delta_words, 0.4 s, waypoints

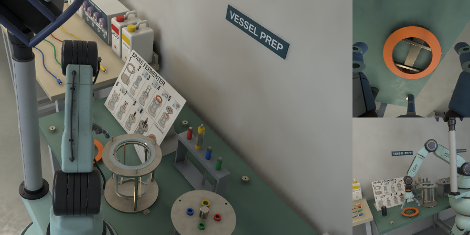R -275 1192 1213, 0 100 0, -91 0 -41, 142, tips 0 -97 137, 84 48 137, -84 49 137. Base. Camera 2036, 5 65 76, 100 -8 0

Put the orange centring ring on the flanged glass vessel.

R right 1 down 30 near 2t500500500i501500500m499500500 B500500500
